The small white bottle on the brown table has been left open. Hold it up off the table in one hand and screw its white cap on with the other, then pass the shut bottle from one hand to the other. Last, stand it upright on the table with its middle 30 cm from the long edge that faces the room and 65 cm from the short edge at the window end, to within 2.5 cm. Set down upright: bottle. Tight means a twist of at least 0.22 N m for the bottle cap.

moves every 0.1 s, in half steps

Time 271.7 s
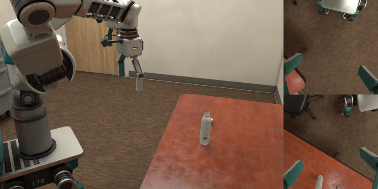C525 R488606497500600500454500589144e429525438 L465605604500600500454500589144e414550670

R500500500500500500460
R502502500502498498460
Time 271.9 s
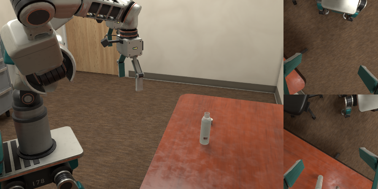C525 R488606497500600500454500589133e429525438 L465605604500600500454500589144e414550670

R508504497505492493460e501532467
R515508494514484484460e504574429
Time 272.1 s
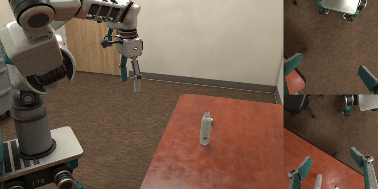C525 R489606496503600502451500587100e429526436 L465605604500600500454500589144e414550670

R527512490523476475468e498612401
R533516489528470470500e488632399
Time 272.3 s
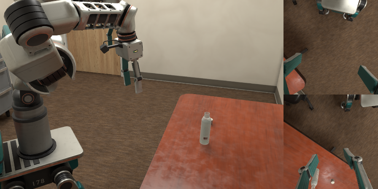C525 R491607495511599511444497583072e429536427 L465605604500600500454500589144e414550670

R533516491528466468500e480634412
R533516493526466466500
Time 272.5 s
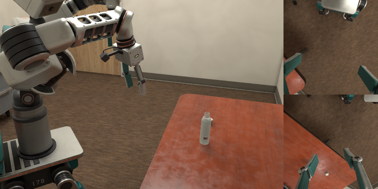C525 R494609495519596521435496576072e428548419 L465605604500600500454500589144e414550670

R535516493527466466500
R535516491527466464500
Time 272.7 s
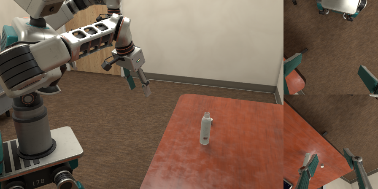C525 R497610494526591532427497568072e424559413 L465605604500600500454500589144e414550670

R541520492527462466500
R556528496527456466500
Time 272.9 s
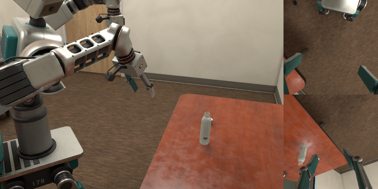C525 R500612493530586541421499561072e420569409 L465605604500600500454500589144e414550670

R573536500524448470500
R591544503515440476500
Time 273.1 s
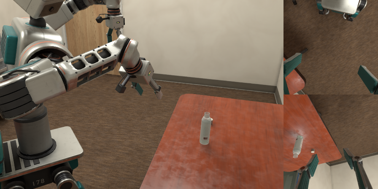C525 R508616493530578555410503544072e420577408 L465605604500600500454500589144e414550670

R606548509503438481500
R615546514488440486500
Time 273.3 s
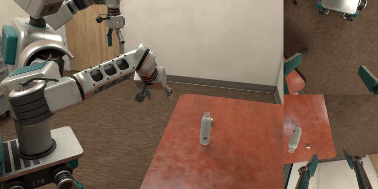C525 R518620494522576561404508525072e430582408 L465605604500600500454500589144e414550670

R621542515472444490500
R623534515457450494500
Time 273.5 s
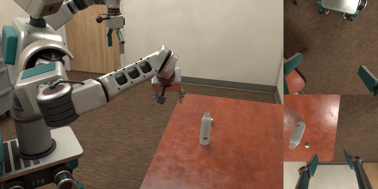C525 R529623495514581557401512507072e445585412 L465605604500600500454500589144e414550670

R625528515445456496500
R627526512437464499500e682544634
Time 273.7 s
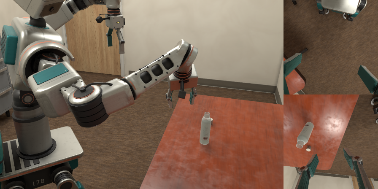C525 R540626497507589544401513490072e463591421 L466605604500600500454500589144e414550670

R627522510436470501500e665520652
R616516508436478503500
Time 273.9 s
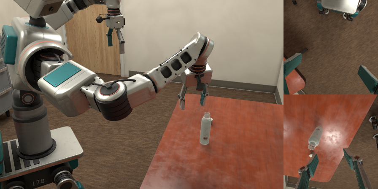C525 R549628497503595532402510481072e479593435 L466605604500600500454500589144e414550670

R598512504442486502500
R571508502454492500500
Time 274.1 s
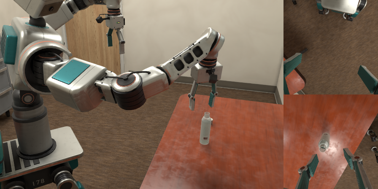C525 R560630498500599511404503473072e489592448 L466605604500600500454500589144e414550670

R546502498468496501500
R522500497
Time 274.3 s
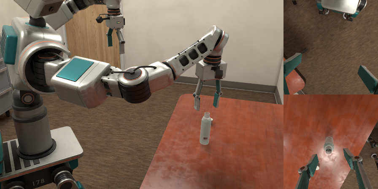C525 R564630498499600502404499472072e494590457 L465605604500600500454500589144e414550670

R510500499
hold
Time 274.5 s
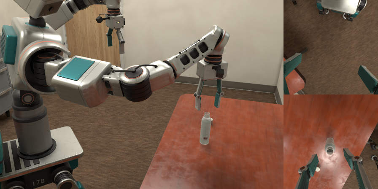C525 R564630498499600500404499472072e495590458 L465605604500600500454500589144e414550670

hold
hold
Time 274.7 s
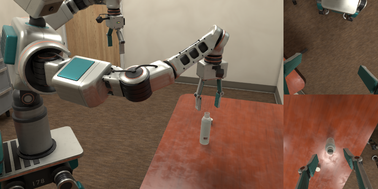C525 R565630498499600500404500472072e495590459 L465605604500600500454500589144e414550670

R500506498
R500516498
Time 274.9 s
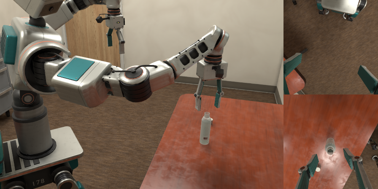C525 R564630498500600500404500472072e495590458 L465605604500600500454500589144e414550670

R502530498
R502542500
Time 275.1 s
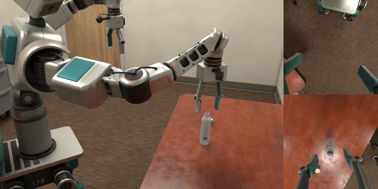C525 R565633498500600500404500472072e495592458 L465605604500600500454500589144e414550670

R502554500500500498500
R502564500
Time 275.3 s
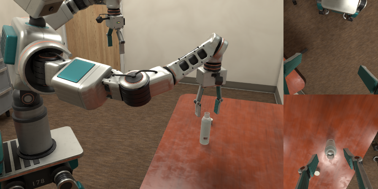C525 R565638498500600500404500472072e494594457 L465605604500600500454500589144e414550670

R502562498
R502556498
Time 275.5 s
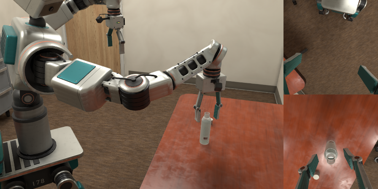C525 R565644498500600500404500472072e494597457 L465605604500600500454500589144e414550670

R502540498
R500526500
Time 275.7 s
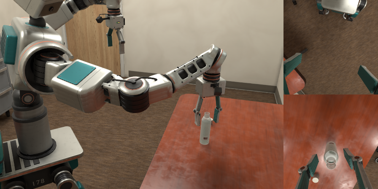C525 R565648498500600500404500472072e493599456 L465605604500600500454500589144e414550670

R500514500
hold
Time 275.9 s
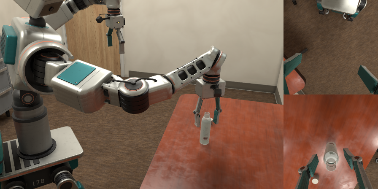C525 R565649498500600500404500472072e493600456 L465605604500600500454500589144e414550670

hold
R500500500500500500460
R500500500500500500460
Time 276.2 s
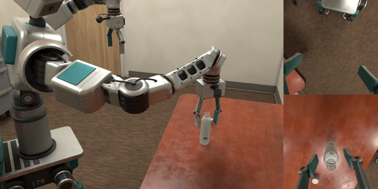C525 R565649498500600500404500472072e493600456 L465605604500600500454500589144e414550670

R500500500500500500460
R500500500500500500462
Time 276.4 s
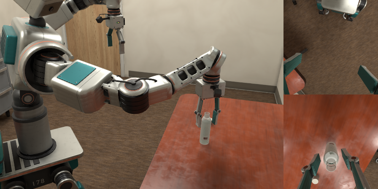C525 R565649498500600500404500472060e493600456 L465605604500600500454500589144e414550670

hold
hold
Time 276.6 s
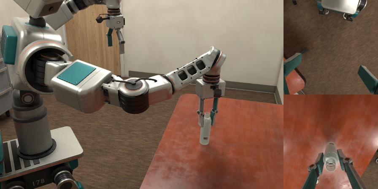C525 R565649498500600500404500472037e493600456 L465605604500600500454500589144e414550670

R500498500 L500500500500500500460
R500492500500498500493 L500500500496498501460
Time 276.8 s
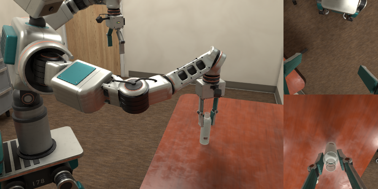C525 R565649498500600500404500472037e493600456 L465605604500600500454500589144e414550670

R500482500500494500504 L502502500490498501460
R500466502500488500500 L504504499480496505460
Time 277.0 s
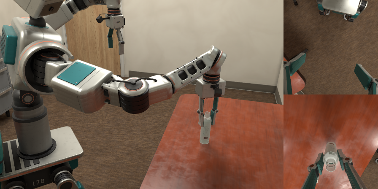C525 R565648498500600500404500471037e493599456 L466605604500600498453502588116e414551671

R499454508500482500500 L506506499473494506473
R500450526500478500500 L508508499463492509500
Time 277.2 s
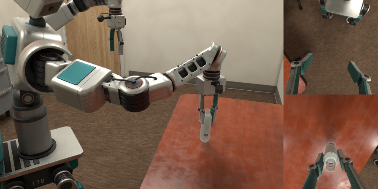C525 R565644498501600500406501466037e494598457 L466605604498599490451508587089e414555674

R497456549498474500500 L508510499459490510500
R497470579498472500500 L510510499457490510500
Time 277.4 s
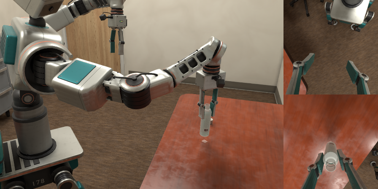C525 R565640502501600500409501459037e495596459 L467606604495597477449517584090e413561678

R496484604498470500500 L510510499455490510500
R497494620500470500500 L510508499455490510500
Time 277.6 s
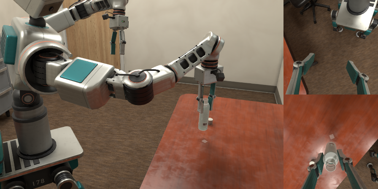C525 R565638510500600499413500450037e497595465 L468607603493593464445527579090e413568683

R496498628500470500500 L508510499455488510500
R494498630502472500500 L508508499455488510500
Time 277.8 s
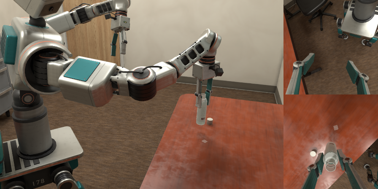C525 R564638522500600499418500442037e500595472 L468608603492587451442535573090e411575686

R494500630502472500500 L510508499455490510500
R494500630502472498500 L510508499455490510500
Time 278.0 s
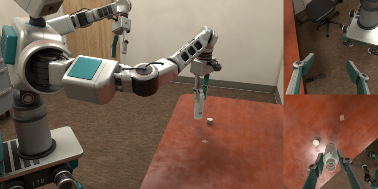C525 R564637533500600500424500435037e502595481 L469609603491579439438543565090e410583690

R496500632500470498500 L510508499457490510500
R496500632500470498500 L510508499457490510500
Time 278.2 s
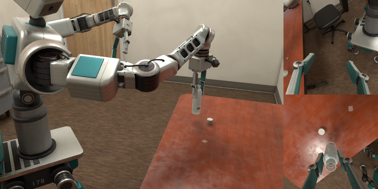C525 R563638542500600500428500430037e503595491 L470609603490572431435548559090e408590692

R494498630500470500500 L510506499455490510500
R494500626502472498500 L510508499455490510500
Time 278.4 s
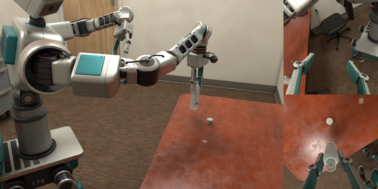C525 R563638557500600499437499422037e503594502 L471610603490559420431554548090e407598693

R495504620502472498500 L510508501455488510500
R496512602500470498500 L512508498457488510500
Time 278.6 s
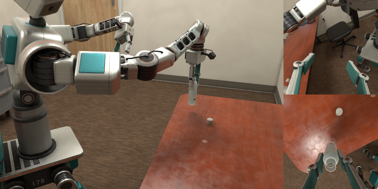C525 R562638569500600500444500417037e502593513 L472611603492547412428558538090e404606694

R499522577500470498500 L514510498459486510500
R500532546500472498500 L522514495461482510500
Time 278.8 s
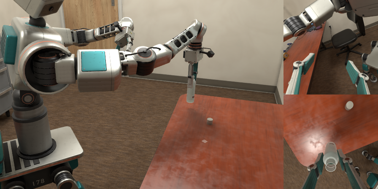C525 R562640577500600499453499412037e500592523 L473611603494535406425560527090e402613694

R503542522502474498500 L529518492465476509500
R503542506502480500500 L535520489469474508500
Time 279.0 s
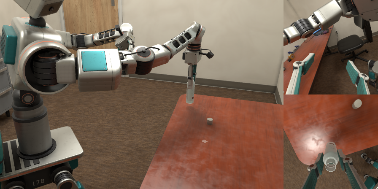C525 R562642579500600499458499409037e499594525 L475613602498526404422560518090e400621693

R500538500502484500500 L535522489475474508500
R500526500 L527516492481478507500
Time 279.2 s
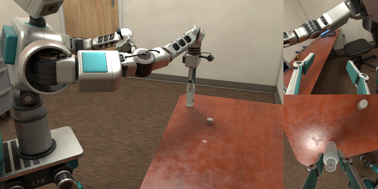C525 R562647579500600500465500406037e499596525 L479615601507516401419559504090e397627692

R500516500 L519512493489484506500
hold
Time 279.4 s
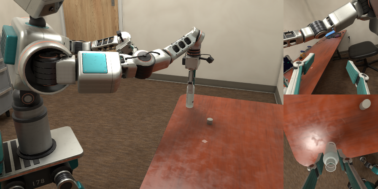C525 R562649579501600500467500406037e499597524 L481616601511512401418557498090e396630691

L504504499498496500500
L500502500
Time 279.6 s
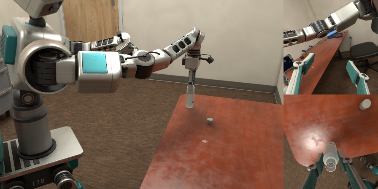C525 R562649579501600500467500406037e499597524 L481616600514511402418557495090e395631691

hold
hold
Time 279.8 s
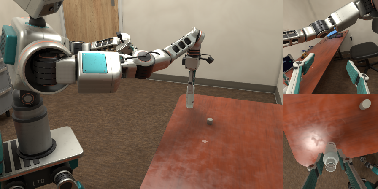C525 R562649579501600500467501406037e499597524 L481617601514511402418557494090e395631691

R500504500498500500526
hold
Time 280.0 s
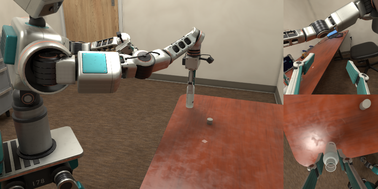C525 R562649579501600500467500406037e499597524 L481617600514511402418557494090e395631691

hold
hold
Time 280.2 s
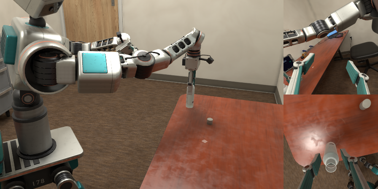C525 R562649579500600500467500406056e499597525 L481617601514511402418557494090e395631691

hold
hold
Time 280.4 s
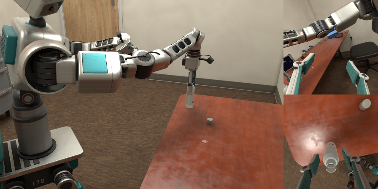C525 R562649579501600499467500406064e499597525 L481616600514511402418557494090e395631691

R500498500500498500500
R500490500500494500500 L506504497496498503500
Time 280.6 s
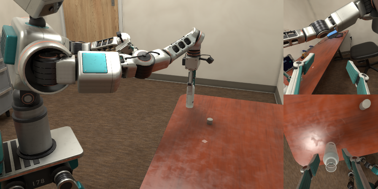C525 R562649579501600499467500406064e499597525 L481616601514511402418557494090e395631691

R500474500500490500500 L510506497494492503500
R500448500500482500500 L519512493489486506500
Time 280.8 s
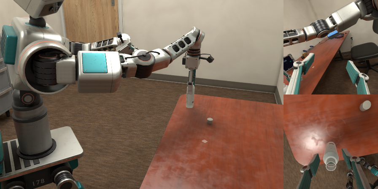C525 R562647579501600500470500405064e499596525 L482617600515509402417556492090e395632691

R502428498500474500500 L529518492483478506500
R505416489500464502500 L539524488477472509500
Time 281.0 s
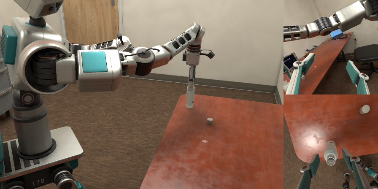C525 R562641579501600500477500403064e499593526 L485618599521505402417554485090e393636690

R511422474500460502500 L543528488475468510500
R519442451498456502500 L547528487473466510500
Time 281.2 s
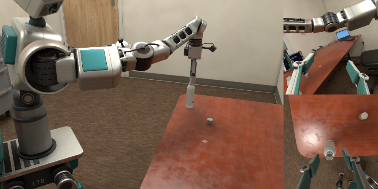C525 R563634578500600500489500401064e499588527 L488621598530499405417550473090e391641687

R528468427498456500500 L549530487473464510500
R537492406500456500500 L551532487473464512500
